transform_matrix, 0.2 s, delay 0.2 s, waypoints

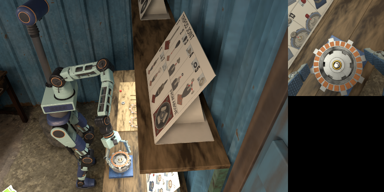R 387 -514 901, 28 -33 -90, -76 -65 1, 133. Base. Camera 434 -1378 2135, 9 75 -65, 99 -14 -2
matrix: 0.586 -0.762 0.276 0.387 -0.686 -0.648 -0.332 -0.514 0.431 0.005 -0.902 0.901; gripper: 0.133
base: 0.000 0.000 0.000

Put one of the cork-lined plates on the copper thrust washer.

matrix: 0.589 -0.758 0.280 0.387 -0.682 -0.652 -0.330 -0.514 0.432 0.004 -0.902 0.898; gripper: 0.120
